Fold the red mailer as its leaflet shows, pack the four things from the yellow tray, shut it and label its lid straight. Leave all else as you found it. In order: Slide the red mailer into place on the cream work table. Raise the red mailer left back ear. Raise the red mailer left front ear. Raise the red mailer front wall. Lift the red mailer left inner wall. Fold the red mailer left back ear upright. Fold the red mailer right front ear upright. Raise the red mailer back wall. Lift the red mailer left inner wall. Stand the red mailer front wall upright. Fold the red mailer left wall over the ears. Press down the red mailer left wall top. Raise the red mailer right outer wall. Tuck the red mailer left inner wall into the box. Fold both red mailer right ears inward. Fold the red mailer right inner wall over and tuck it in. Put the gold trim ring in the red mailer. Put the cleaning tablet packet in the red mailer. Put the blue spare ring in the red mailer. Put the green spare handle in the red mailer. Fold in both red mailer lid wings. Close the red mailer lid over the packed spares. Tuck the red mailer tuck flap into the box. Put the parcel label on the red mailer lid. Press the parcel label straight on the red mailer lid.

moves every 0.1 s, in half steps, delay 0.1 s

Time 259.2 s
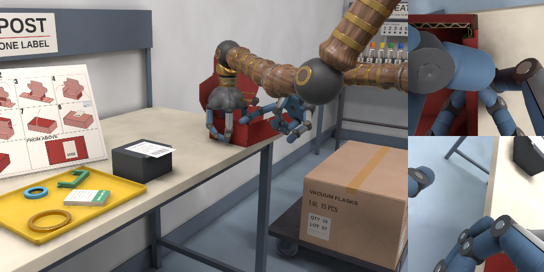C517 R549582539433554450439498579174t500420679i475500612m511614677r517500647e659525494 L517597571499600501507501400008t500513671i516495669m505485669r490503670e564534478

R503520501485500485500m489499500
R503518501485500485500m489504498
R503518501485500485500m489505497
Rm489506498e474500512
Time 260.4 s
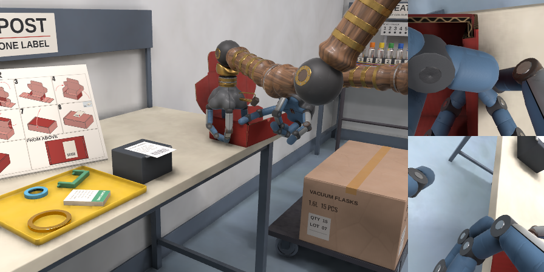C517 R550584540435555448440504580172t500420679i475500612m527612675r517500647e656525495 L517597571499600501507501400008t500513671i516495669m506485669r490503670e564534478

R503460494501498502500m489504500
R505460497505498504500m489504499
R517478507513492500500m489501500 Lt500511507i513505508m494487509r489497507
R529496516522484495500m489500500 Lt500502502i499505502m494500503r502497500
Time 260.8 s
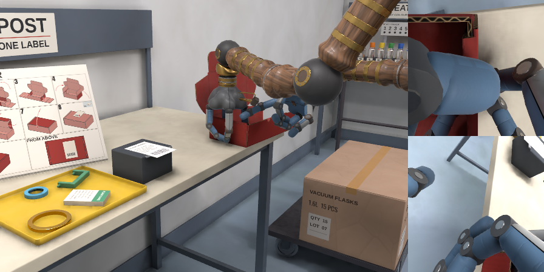C517 R550576539434555449439500579175t500420679i475500612m513615676r517500647e658524493 L517597571500600501507501400008t500513671i516495669m506485669r490503670e564534478

R535502522527482492500m491499500e523524526 Lt500492496i486504494m495513494r515497491
R534502520527480492500e522522524 Lt500486491i480504488m496520488r524498483
R528504519527480492500m498500500
R522504520527480492500 Lt500488492
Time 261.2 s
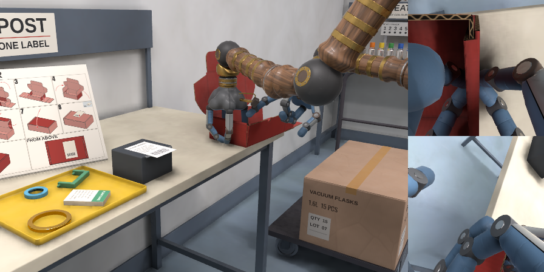C517 R557577543443568453429489570174t500420679i475500612m500614677r517500647e664529497 L518598571500600500507500400009t500514673i516497670m504485670r488502672e564534478

R514504522525478491500
R509504520524478489500
R507506521525478491500
R506504519523476492500
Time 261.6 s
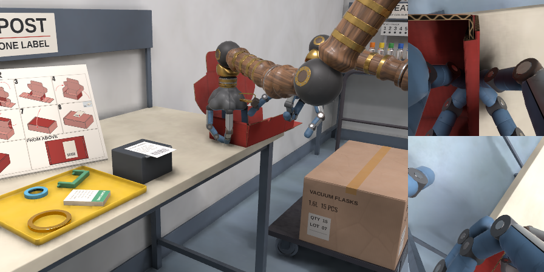C517 R561578548456580460418482554175t500420679i475500612m500615677r517500647e668535507 L518598571500600500507500400009t500514672i515497670m504485670r489502672e564534478

R503504519523476492500
R503506519523478492500e500520555
R496508514519482494500
R489510508515486494500
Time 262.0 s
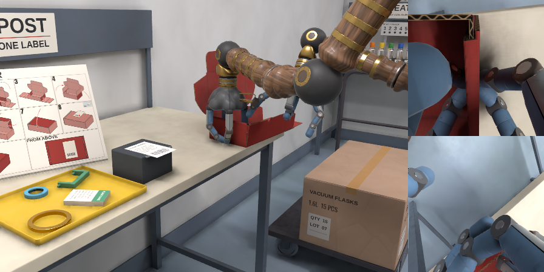C517 R562579553468589468409479535175t500420679i475500612m500615677r517500647e669540519 L518598571500600500507500400009t500514672i515497670m504485670r489502672e564534478

R490510503510492497500
hold
hold
hold
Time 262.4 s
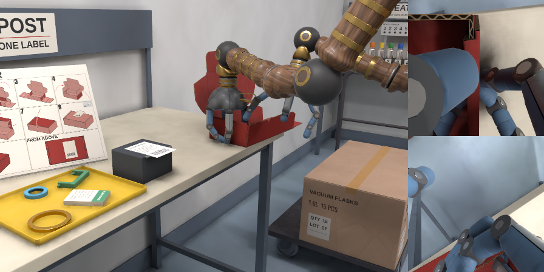C517 R560581554472592473406480527175t500420679i475500612m500615677r517500647e668542525 L518598571500600500507500400009t500514672i515497670m504485670r489502672e565534478

hold
R497506499
R495512498
R496512500498500496500
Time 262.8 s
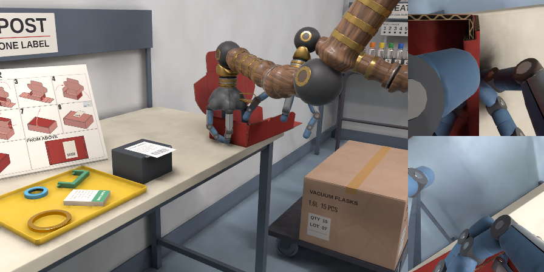C517 R560582554472592473406479527175t500420679i475500612m500615677r517500647e668542525 L518598571500600500507500400009t500514672i515497670m504485670r489502672e565534478

R500508500497500495500
R501508502499500494500
R501510497499500494500m497499501
R501512497498500492500m495497502
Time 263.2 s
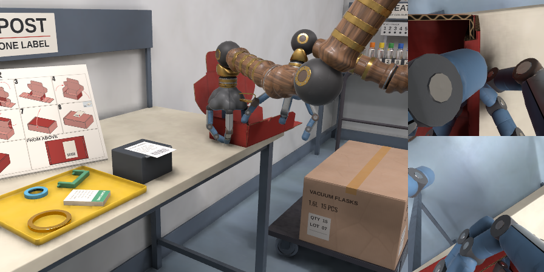C517 R559583554474592472406482528176t500420679i475500612m502616676r517500647e667542526 L518598571500600500507500400008t500514672i515497670m504485670r489502672e564534478

R499514498496500489500m492495503
R500518500497500486500m490492503
R502522499496500484500m489490504
R502524499495500482500m489488504
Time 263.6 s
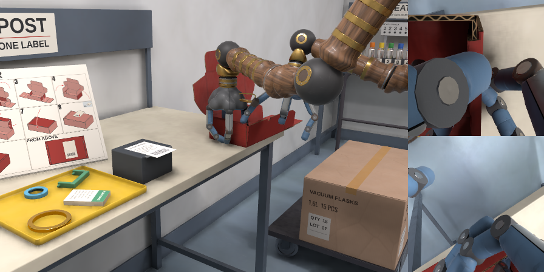C517 R559583554474593472406482528176t500420679i475500612m503617676r517500647e666542527 L518598571500600500507501400008t500514672i515497670m504485670r488502672e564534478

R501526497496500480500m489487505
R503528496
Rm489490505
Rm489491505
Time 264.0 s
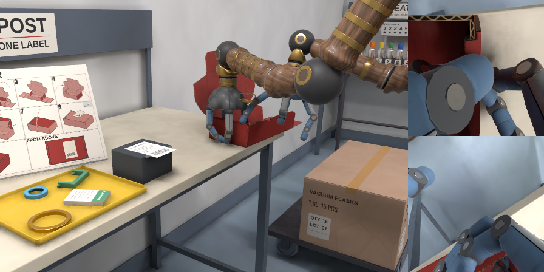C517 R558584554475593472405482527176t500420679i475500612m503617675r517500647e665542528 L518598571500600500507500400008t500513672i515497670m504485670r489502672e564534478

Rm489490505
Rm489486506
Rm489484506
R510516501
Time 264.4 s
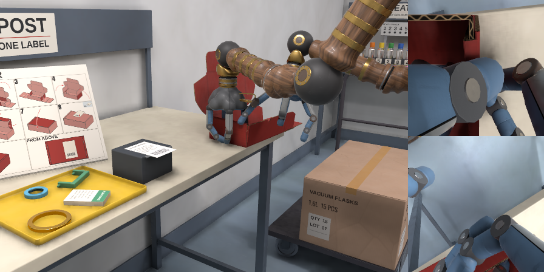C517 R558585553476593472405483526181t500420679i475500612m503621674r517500647e665542528 L518598571500600500507500400008t500513672i515497670m504485670r489502672e564534479

R510502501497504490500
R511490503499506498500
R513484502499506503500
R510484501500504504500m492487505
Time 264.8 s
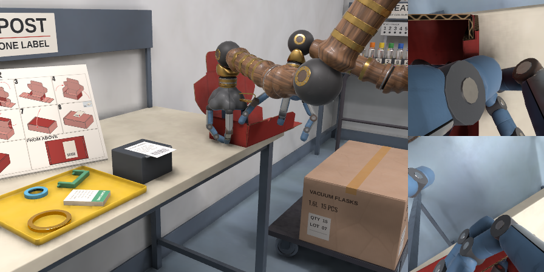C517 R558584553475593472405482526177t500420679i475500612m500617675r517500647e666543527 L518598571500600500507500400008t500514672i515497670m504485670r489502672e564534478

R504494500m494491503
R502504499499502498500
R502510499
R504510500499502498500
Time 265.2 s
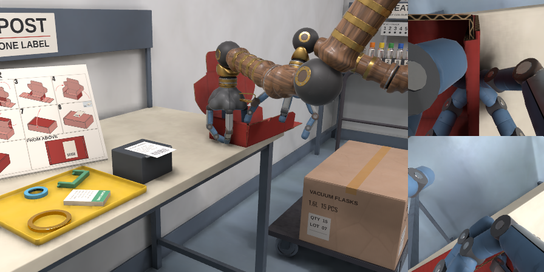C517 R559582554472592473406479527164t500420679i475500612m491604680r517500647e668543526 L518598571500600500507500400008t500514672i515497670m504485670r489502672e564534478

R506510499499502494500
R506512499498502492500
R507516501497502490500
R506518499498500488500
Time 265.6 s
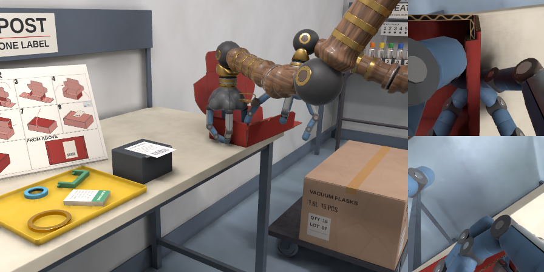C517 R559583554472592473406480529168t500420679i475500612m494608679r517500647e669542526 L518598571500600500507500400008t500513672i515497670m504485670r489502672e564534478

R508520498497500486500
R508524498496502484500
R508526498495502482500
R508526498496502480500
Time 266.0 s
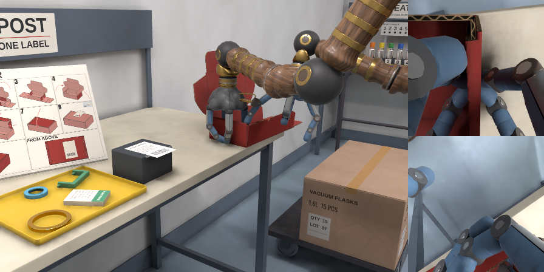C517 R561584554473592473406481529172t500420679i475500612m499612677r517500647e669543526 L518598571499600500507500400008t500514672i515497670m504485670r489502672e564534478

R507528496495502478500
R504520495494500481500
R507504501
hold
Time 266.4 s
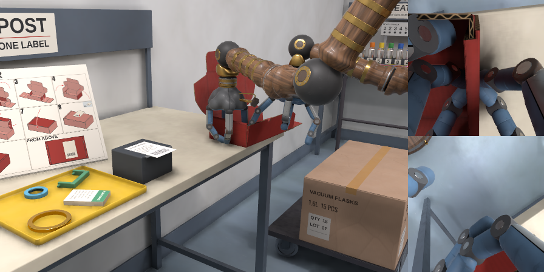C517 R561588554480594471405490531166t500420679i475500612m490606679r517500647e666542527 L518598571500600500507500400008t500514672i515497670m504486670r489502672e564534478

hold
hold
hold
R509478509502502508500
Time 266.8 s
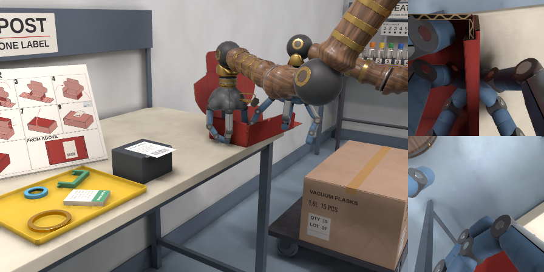C517 R562588554482594470405492530168t500420679i475500612m491608679r517500647e665542527 L518598571500600500507500400008t500513672i515497670m504485670r489502672e564534478

R514458517501504515500
R522452524496508518500
R528460526487514518500
R531470528481520515500
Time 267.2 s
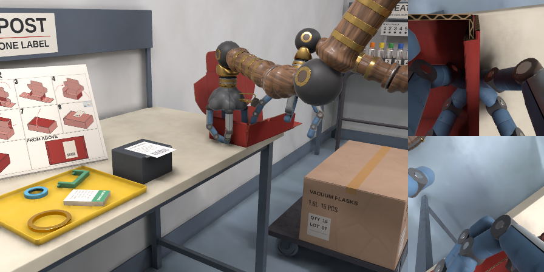C517 R564581557473592470407483534164t500420679i475500612m490604680r517500647e669542525 L518598571500600500507500400008t500513672i515497670m504485670r489502672e565534478

R532478530476522511500
R535482535474522507500
R536482542473522508500e474488482
R538486550472520506500e469494497
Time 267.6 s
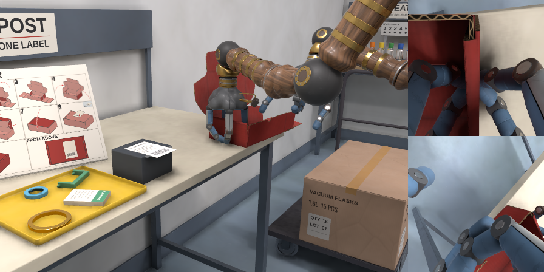C517 R571575563459583461416482551164t500420679i475500612m490604680r517500647e669539516 L518598571500600500507500400008t500513672i515497670m504485670r489502672e564534478

R539488556472518506500e471502518
R541490562470518507500e492516543
R543492566469518506500e515526565
R544494576471514505500e536532587
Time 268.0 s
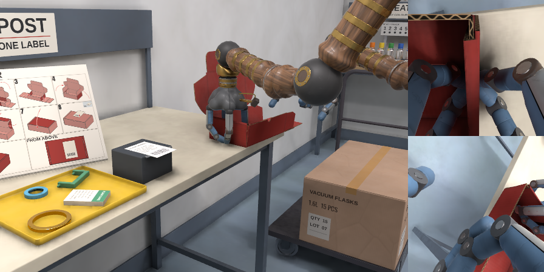C517 R579572575448570452426490566164t500420679i475500612m490604680r517500647e664539518 L518598571500600500507500400008t500513672i515497670m504485670r489502672e564534478

R542498586474510507500e550534605
R535502595481504508500e549530615
R529506600489500506500
R527510599494496506500
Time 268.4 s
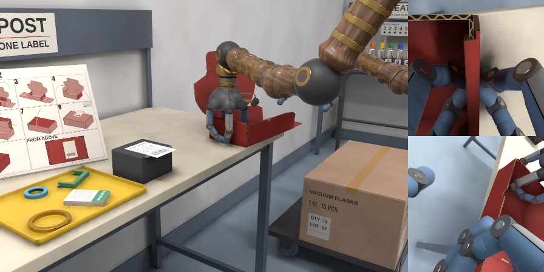C517 R587571593441558444431500573164t500420679i475500612m490604680r517500647e673546539 L518598571500600500507500400008t500514672i515497670m504485670r489502672e564534478

R523514597496494505500
R508518598497494504500
R490526594499494503500
R465534583499494503500
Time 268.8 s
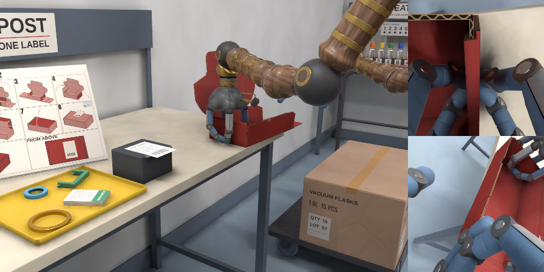C517 R591574615442554439428501570164t500420679i475500612m490604680r517500647e681547566 L518598571500600500507500400008t500514672i515497670m504486670r489502672e564534478

R444540569501494502500e514468631
R434544563503494501500
R438542558502496499500
R459526534
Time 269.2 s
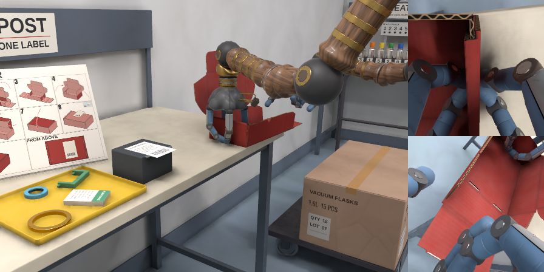C517 R581582632445552435424501565164t500420679i475500612m490604680r517500647e684540596 L518598571499600500507500400008t500514672i515497670m504486670r489503672e565534478

R484508509
hold
hold
hold
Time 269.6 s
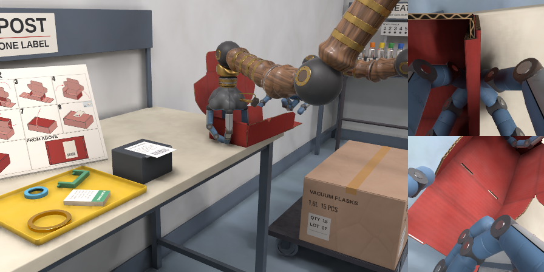C517 R576585637446553435424501564164t500420679i475500612m490604680r517500647e682537604 L518598571500600500507500400008t500514672i515497670m504486670r489503672e565534478

hold
R499500494
R498500492
R499500494
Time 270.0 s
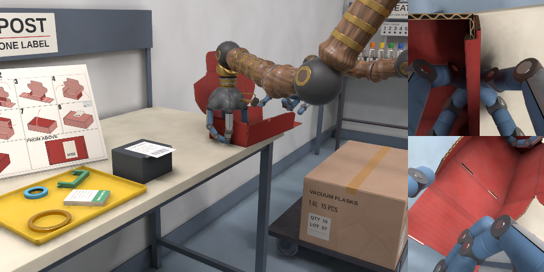C517 R576586637445553435424501565164t500420679i475500612m490604680r517500647e682537603 L518598571500600500507500400008t500514672i515497670m504486670r489503672e565534478

R500500496
hold
hold
Rt500488500m504497500
Rt500490500m508500499
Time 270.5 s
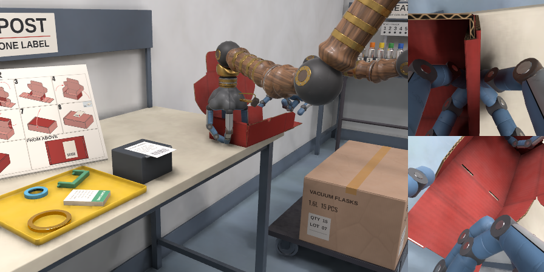C517 R576586636445553435424501565164t500420679i475500612m490604680r517500647e682538603 L518598571500600500507500400008t500514672i515497670m504486670r489503672e565534478

Rt500491500m508501498
Rt500493501m506500499
hold
Rt500493500
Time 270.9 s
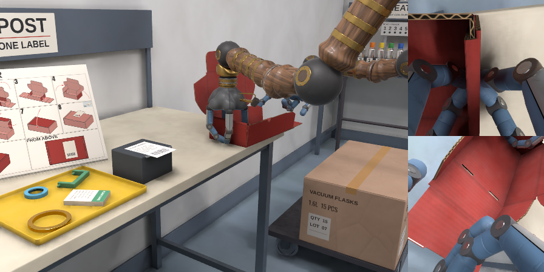C517 R576586636445553435424501565175t500408679i475500612m499603679r517500647e682538603 L518598571500600500507500400008t500514672i515497670m504486670r489503672e565534478

Rt500492500
Rt500492499
Rt500492499
hold
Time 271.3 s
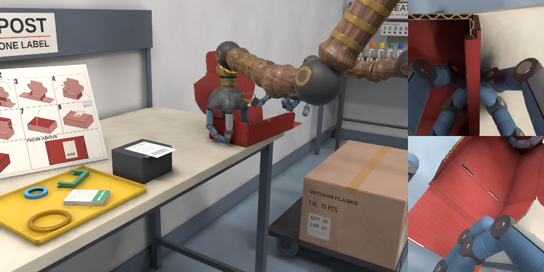C517 R576586636445553435424501565185t500398680i475500612m500602679r517500647e682538603 L518598571500600500507500400008t500514672i515497670m504486670r489503672e565534478

hold
Rt500499500
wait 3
R500496500
hold
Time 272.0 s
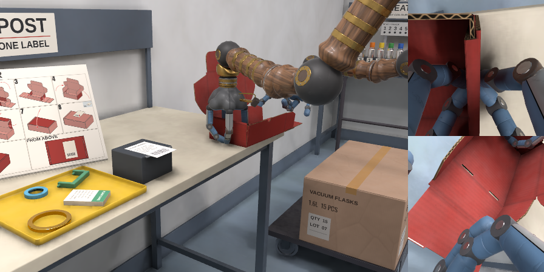C517 R576586636445553435424501565190t500393679i475500612m500602679r517500647e682538603 L518598571500600500507500400008t500514672i515497670m504486670r489503672e565534478

hold
hold
R475502470
R451506443503500501500
R440506432
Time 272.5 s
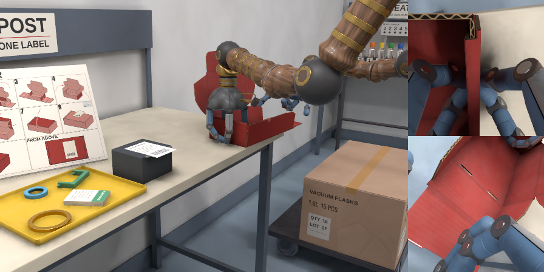C517 R574586635445553435424501565190t500393679i475500612m500602679r517500647e681538602 L518598571499600500507500400008t500514672i515497670m504486670r489503672e565534478

R445504437
R454502445
R464502454e493504490
R467502456
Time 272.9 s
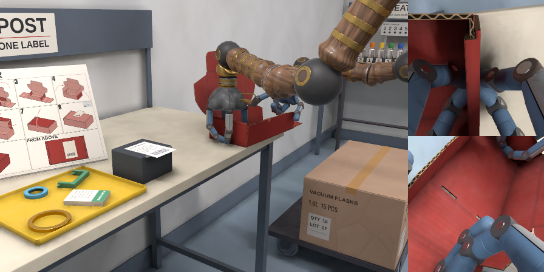C517 R562587621446554436424500565190t500393679i475500612m500602679r517500647e677540597 L518598571500600500507500400008t500514672i515497670m504486670r489503672e565534478

R470500462
R482500476
hold
hold
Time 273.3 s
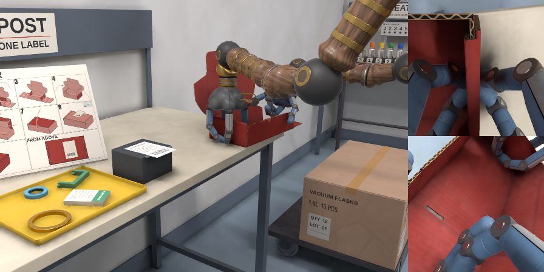C517 R556588614445554436424500565190t500393679i475500612m500602679r517500647e676541595 L518598571500600500507500400008t500514672i515497670m504486670r489503672e565534478

R502498499
Rt500512501m500494501
hold
Rt500512500m500495500
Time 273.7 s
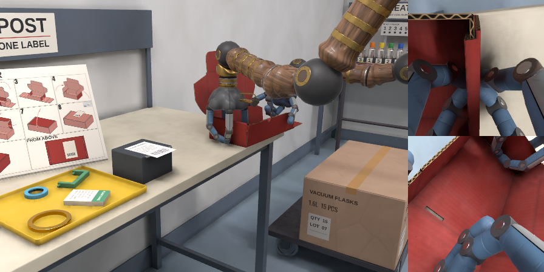C517 R556587614445553436424500565186t500396679i475500612m500601679r517500647e676541594 L518598571500600500507500400008t500514672i515497670m504486670r489503672e565534478

Rt500512499m500496500
Rt500512498m500496500
Rt500512497m500495499
Rt500508498
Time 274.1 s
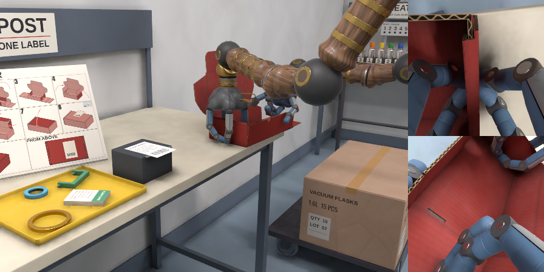C517 R556588614445553436424500565164t500412679i475500612m500596680r517500647e676541594 L518598571500600500507500400008t500514672i515497670m504486670r489503672e565534478

R500498500t500503500m499494500
Rt500501503
Rt500505504
Rt500507504
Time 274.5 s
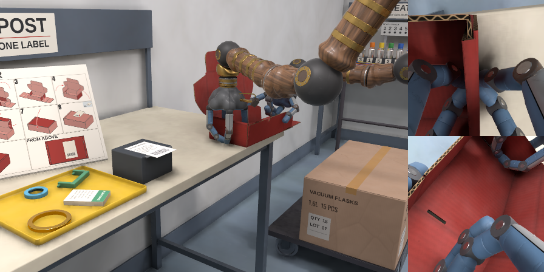C517 R556588614445553436424500565163t500413677i475500612m500596678r517500647e676541594 L518598571500600500507500400008t500514672i515497670m504486670r489503672e565534478

Rt500505504
hold
hold
hold
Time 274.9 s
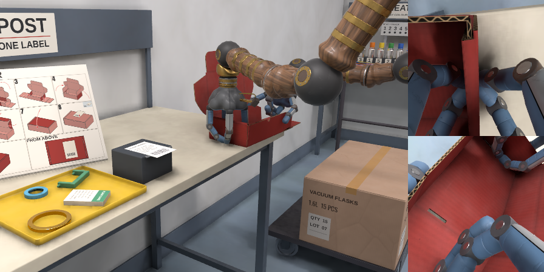C517 R556587614446553435423500564164t500413682i475500612m500596678r517500647e676540595 L518598571500600500507500400008t500514672i515497670m504486670r489503672e565534478

Rt500499496m500491501
Rt500497494m500487502
Rt500497493m501484502
Rt500496495m501484502
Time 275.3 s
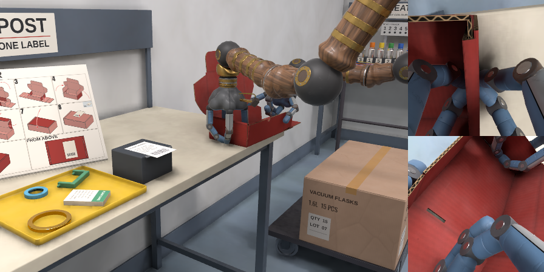C517 R556587614445553435424500564164t500410677i475500612m500593679r517500647e676540595 L518598571500600500507500400008t500514672i515497670m504486670r489503672e565534478

Rt500498499m501484502
Rt500503504m501485501
hold
hold
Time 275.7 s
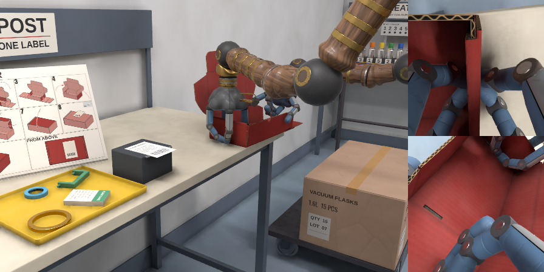C517 R556587614445553436424500565163t500405676i475500612m500587680r517500647e676541594 L518598571500600500507500400008t500514672i515497670m504486670r489503672e565534478

Rt500512504m501500499
Rt500516505m501500498
Rt500516505m501500498
Rt500515504m501496499
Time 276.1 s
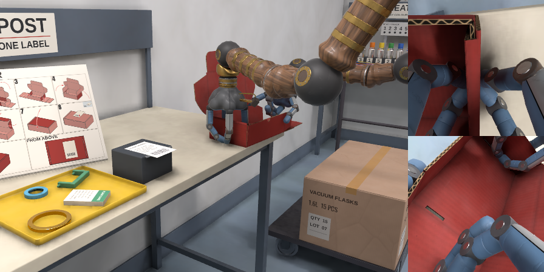C517 R556587614446553435423500564161t500412680i475500612m500592678r517500647e676541595 L518598571500600500507500400008t500514672i515497670m504486670r489503672e565534478

Rt500510501m502491500
R496500497501502502500t500503499m502485502
hold
R499498498
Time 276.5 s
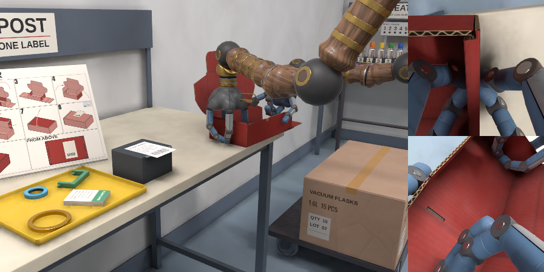C517 R556588614446553435423500564157t500414681i475500612m500591677r517500647e676540595 L518598571500600500507500400008t500514672i515497670m504486670r489503672e565534478

Lt500491494i486502492m497513492r517498488
L503508496t500497499i495501498m499505498r506499497
R501500497501500502500 L502502499t500501500i501500500m500499500r499500500
R502500495502500504500 L502500499
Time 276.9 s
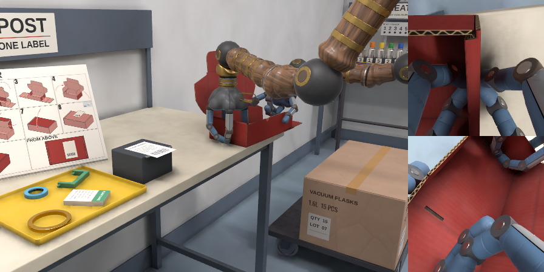C517 R556587614445553435424500565156t500413680i475500612m500589678r517500647e676541595 L518598571500600500507500400009t500514673i516497670m504485670r488503673e565534478

R502498495 L504498498i499500499m500500499
Lr501499499
R502498495504500503500t500497498m500499501 L503494496t500498499
Rt500494497 L508480493m499502500r502499500
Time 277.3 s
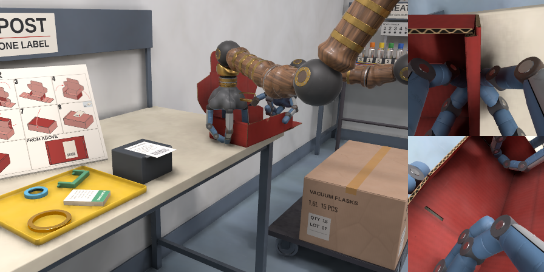C517 R556587614444553436424499565154t500413680i475500612m500587679r517500647e676541594 L518597572500600500507500400012t500516673i517497671m505484670r487504672e565534478

Rt500491496 L515464490500498500500t500497499
Rt500492498m500497501 L512456493i497501499r503498499
Rt500497500m501495501 L505454497m499503499e482490501
R501500497t500504503m501494500 L499454498t500497498
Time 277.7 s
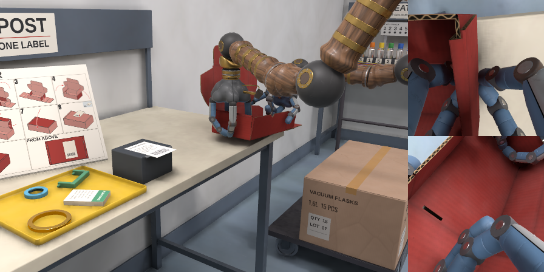C517 R556587614444553437424497565166t500403676i475500612m500588679r517500647e677541593 L520590570500600500508500400012t500515673i517496671m505484671r487503673e566535477

L499460498501498497500i496501498m498503498
Rt500512502m499500499 L502474499512498489500m498504498r503498498
Rt500515502m497500500 L503486501523500480500t500497498i495502497m498504497
Rt500517501m496498500 L501492497528500476500
